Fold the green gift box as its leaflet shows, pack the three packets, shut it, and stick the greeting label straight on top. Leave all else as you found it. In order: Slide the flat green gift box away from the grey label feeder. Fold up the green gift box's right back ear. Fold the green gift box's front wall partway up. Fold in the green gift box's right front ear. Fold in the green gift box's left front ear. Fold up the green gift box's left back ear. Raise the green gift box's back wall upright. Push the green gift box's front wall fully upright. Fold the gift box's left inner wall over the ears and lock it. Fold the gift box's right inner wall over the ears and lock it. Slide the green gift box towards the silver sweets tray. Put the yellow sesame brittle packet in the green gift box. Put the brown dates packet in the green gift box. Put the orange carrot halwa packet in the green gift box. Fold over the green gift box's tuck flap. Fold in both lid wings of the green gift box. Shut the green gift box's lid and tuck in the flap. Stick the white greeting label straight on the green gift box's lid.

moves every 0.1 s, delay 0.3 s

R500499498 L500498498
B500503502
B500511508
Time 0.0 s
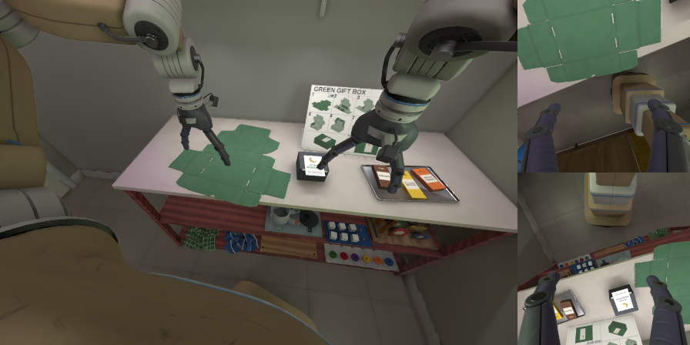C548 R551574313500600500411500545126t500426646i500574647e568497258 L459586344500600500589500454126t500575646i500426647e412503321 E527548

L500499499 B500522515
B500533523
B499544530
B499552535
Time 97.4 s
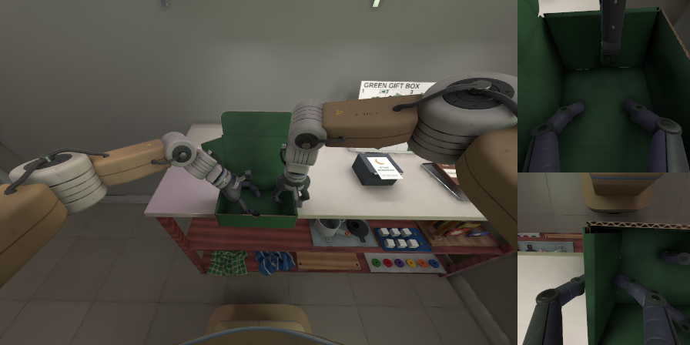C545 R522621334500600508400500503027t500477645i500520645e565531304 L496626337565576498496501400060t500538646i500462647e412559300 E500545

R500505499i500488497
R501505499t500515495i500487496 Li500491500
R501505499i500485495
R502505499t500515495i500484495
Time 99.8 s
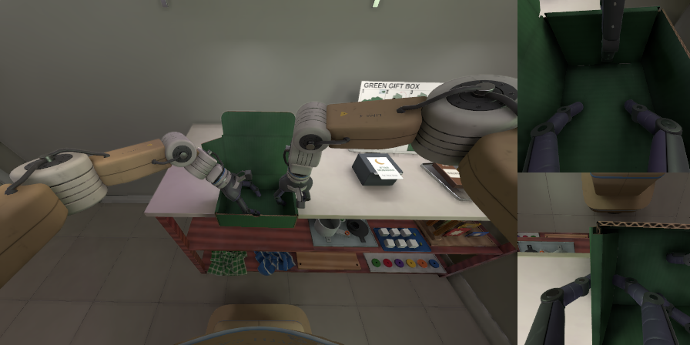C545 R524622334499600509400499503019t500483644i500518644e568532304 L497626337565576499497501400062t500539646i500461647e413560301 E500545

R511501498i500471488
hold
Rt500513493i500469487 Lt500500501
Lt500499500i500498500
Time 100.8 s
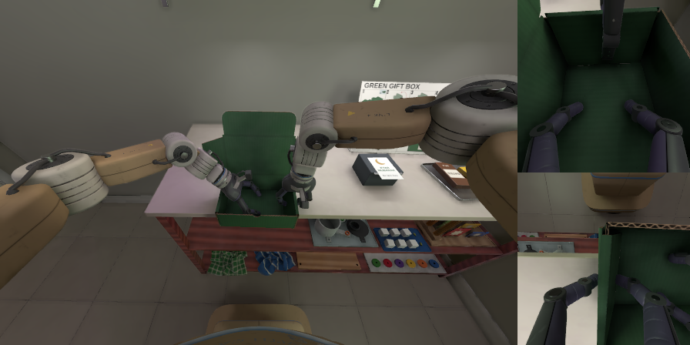C545 R526622334498600509400498503018t500488643i500523645e571532304 L497626337566575498496500400062t500539646i500461646e414560301 E500545

R505494499500500503500i500467486
R503492499500500503500i500467485
R501492499500500503500t500514493i500468484
R501493499500500502500t500516493i500471486 Lt500494500
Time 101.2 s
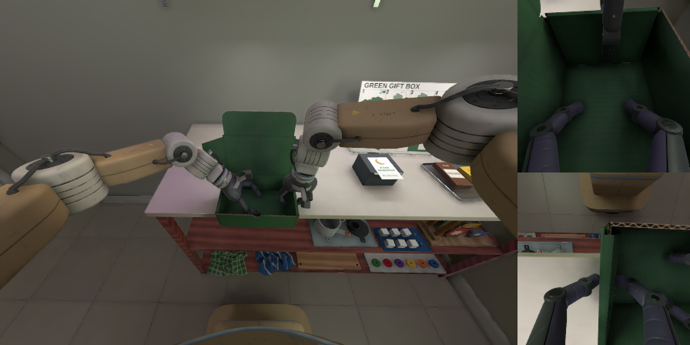C545 R526622334495600509400495503014t500489643i500519645e573532304 L497626337566575498496500400062t500540646i500461646e413560300 E500545

Rt500517492
R500495499t500518492i500478489 Li500508500
Rt500519491i500477488
Ri500476488
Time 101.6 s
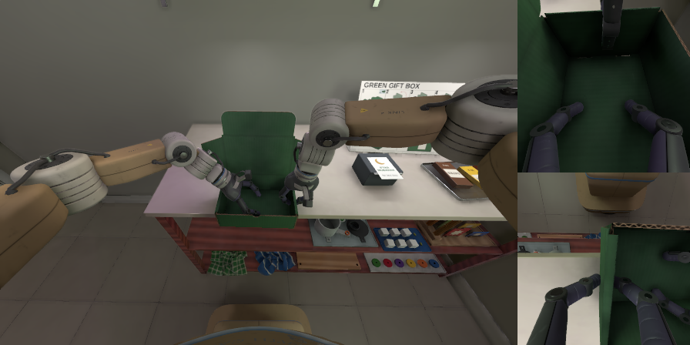C545 R525620334492599508400492502004t500490643i500510643e575531304 L497626337566576498496500400062t500540646i500461646e413560300 E500545

Rt500516492i500478489 L499508497i500507500
R499499499500500498500t500512494i500483492 L499497497500500499500
R499502499500500495500t500510496i500487494 L499483497500500495500
R499502499500501494500t500508497i500490496 L503466497500500490500
R499503498500501495500t500506498i500492497 L506460496500500486500t500504500i500495500
R500503498500500496500t500505498i500494498 L511466495499500484500
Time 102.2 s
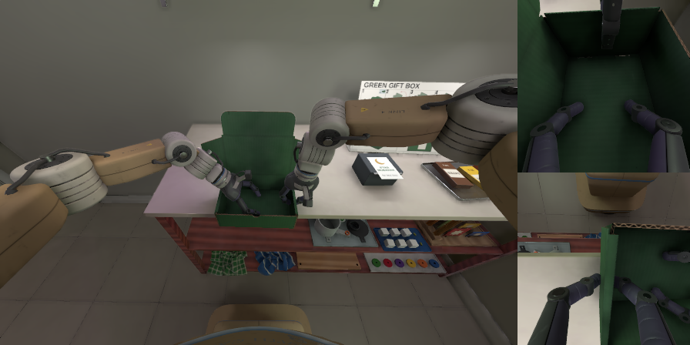C546 R525620334494599508400494502004t500490644i500510645e572531304 L496625336566575498497500400053t500535646i500465646e410560299 E500545

Ri500495498 L508483496499500489500
R500502498500500500500t500504499i500496499 L504494498
hold
Ri500497499
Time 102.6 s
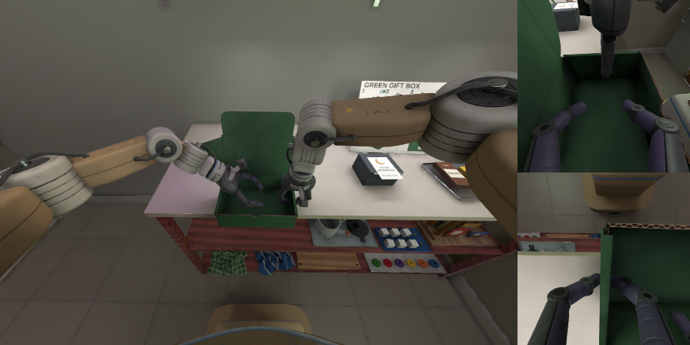C545 R525621334500600509400500503005t500489645i500511645e568531304 L500611335579561498497500400058t500538646i500463646e405561297 E500545

R501499499t500505498
hold
Rt500506498i500495499
Ri500494498
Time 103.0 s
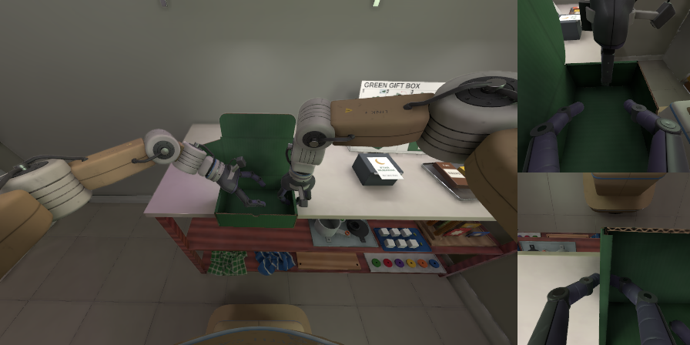C545 R525621334500600509400500503005t500489645i500511645e568531304 L500611335580559498497500400060t500538646i500462646e405561297 E500545

R500499498
R500500498 L502497498500500499500
R501501497 L507493498500500494500
R502503497 L512489497500500489500
L514488496500500486500
L518489496500500486500
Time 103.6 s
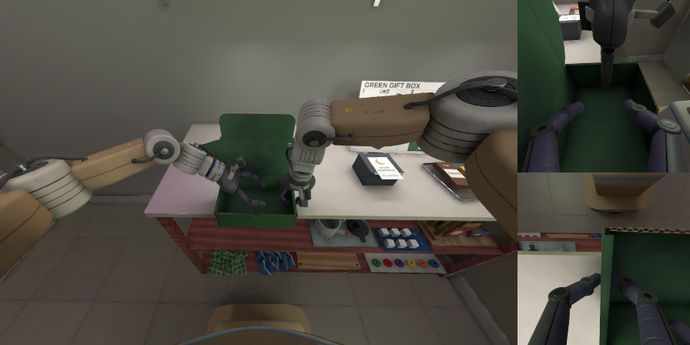C546 R525620334500600508400500503005t500490645i500512645e569531304 L500611335581559497497500400060t500538646i500462646e405562297 E500545

L526493497500500488500
L534497497500500490500
L536500497499500492500
L532502497499500493500
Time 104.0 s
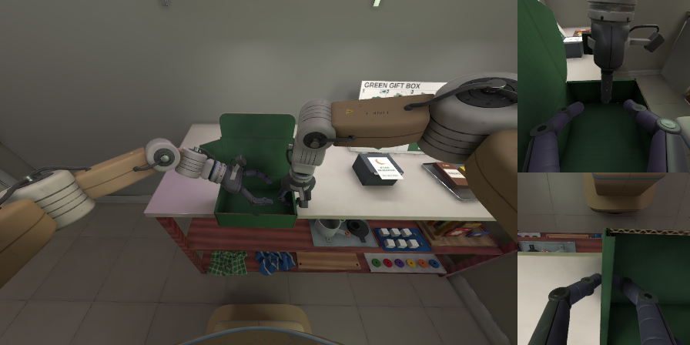C546 R525621334500600509400500503005t500491645i500512645e569531304 L508606334591542497497500400060t500538646i500462646e407569295 E500545

L521506498
L509510499501499498500
L502510499
L499511498i500500501
